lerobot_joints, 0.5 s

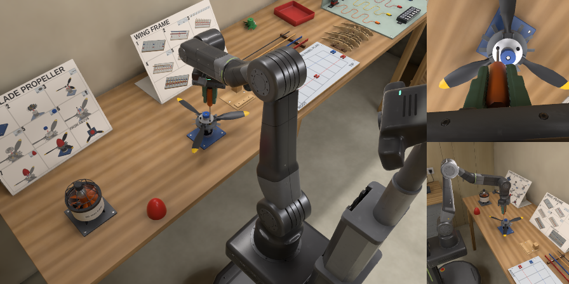R joints 8 21 82 0 77 47, 497 -124 200, 0 0 -100, 82 58 0, 20. Torso joints 412. Base. Camera -211 548 1068, 48 -47 -75, -70 -72 0
{"j1.pos": 7.7, "j2.pos": 21.0, "j3.pos": 81.7, "j4.pos": 0.1, "j5.pos": 77.1, "j6.pos": 47.2, "grip.pos": 18, "t1.pos": 412.2, "forward.pos": 0.0, "left.pos": 0.0, "turn_left.pos": 0.0}

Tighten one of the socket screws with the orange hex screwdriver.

{"j1.pos": 7.5, "j2.pos": 21.4, "j3.pos": 82.3, "j4.pos": -0.1, "j5.pos": 76.3, "j6.pos": 40.8, "grip.pos": 0, "t1.pos": 412.1, "forward.pos": 0.0, "left.pos": 0.0, "turn_left.pos": 0.0}
